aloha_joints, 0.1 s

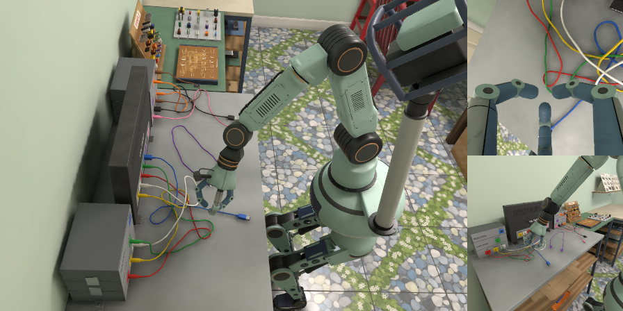R joints -15 9 120 43 25 70, 429 204 101, 27 41 -87, 2 -91 -42, 22, tips 0 -19 132, 16 10 132, -17 9 133. Torso joints 171. Base. Camera 481 931 1123, -9 -68 -73, -100 4 9
[-0.265, 0.148, 2.097, 0.745, 0.430, 1.220, 0.16, 0.000, -0.019, 0.132, 0.016, 0.010, 0.132, -0.017, 0.009, 0.133, 0.171, 0.000, 0.000, 0.000]

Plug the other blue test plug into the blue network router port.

[-0.227, 0.158, 2.062, 0.679, 0.552, 1.120, 0.16, 0.000, -0.018, 0.133, 0.017, 0.010, 0.132, -0.017, 0.009, 0.133, 0.171, 0.000, 0.000, 0.000]
